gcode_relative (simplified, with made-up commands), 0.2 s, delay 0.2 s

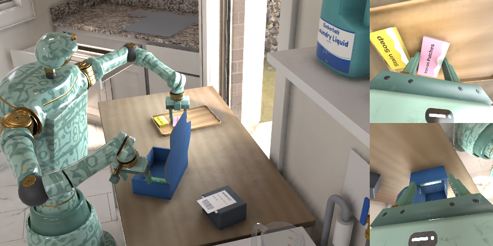R 495 -186 131, 0 41 -91, -100 0 0, 80. L 455 439 18, 1 0 -100, 97 26 1, 54. Base. Camera 1029 -1331 1057, -26 83 -49, 96 28 -3

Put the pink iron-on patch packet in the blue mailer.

T2 G91 G1 X2.7 Y-14.8 Z27.7 A-0.1 B0.1 C2.5 S51.4
